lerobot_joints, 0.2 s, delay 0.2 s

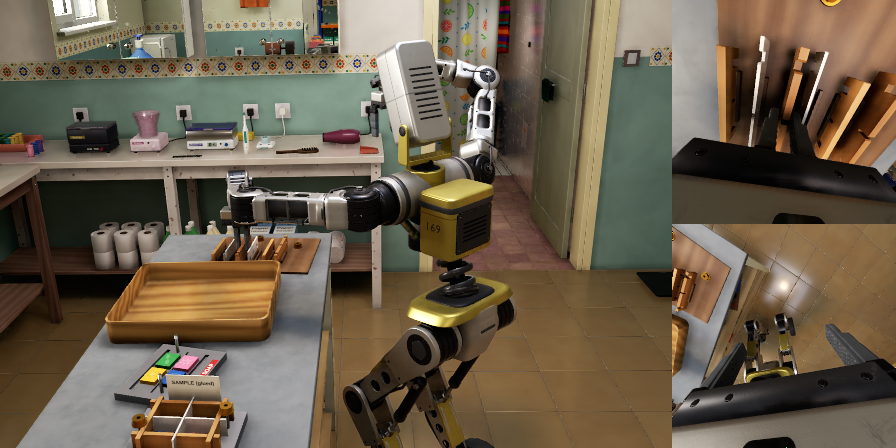R joints 155 38 -121 96 -41 101 -131, 356 -190 364, 0 0 -100, 0 -100 0, 110. L joints 88 36 -91 68 -91 87 -16, 555 244 47, 0 0 -100, -75 -66 0, 16. Torso joints 308. Base. Camera -1089 1286 831, 71 -61 -35, -66 -75 -3
{"right_j1.pos": 155.4, "right_j2.pos": 37.8, "right_j3.pos": -120.7, "right_j4.pos": 95.7, "right_j5.pos": -40.9, "right_j6.pos": 101.3, "right_j7.pos": -131.3, "right_grip.pos": 100, "left_j1.pos": 87.7, "left_j2.pos": 35.9, "left_j3.pos": -91.2, "left_j4.pos": 68.2, "left_j5.pos": -90.7, "left_j6.pos": 87.2, "left_j7.pos": -16.2, "left_grip.pos": 15, "t1.pos": 308.3, "forward.pos": 0.0, "left.pos": 0.0, "turn_left.pos": 0.0}

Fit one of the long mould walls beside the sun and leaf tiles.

{"right_j1.pos": 155.4, "right_j2.pos": 37.8, "right_j3.pos": -120.7, "right_j4.pos": 95.7, "right_j5.pos": -40.9, "right_j6.pos": 101.3, "right_j7.pos": -131.3, "right_grip.pos": 100, "left_j1.pos": 87.7, "left_j2.pos": 36.0, "left_j3.pos": -91.2, "left_j4.pos": 68.3, "left_j5.pos": -90.7, "left_j6.pos": 87.3, "left_j7.pos": -16.2, "left_grip.pos": 6, "t1.pos": 308.3, "forward.pos": 0.0, "left.pos": 0.0, "turn_left.pos": 0.0}
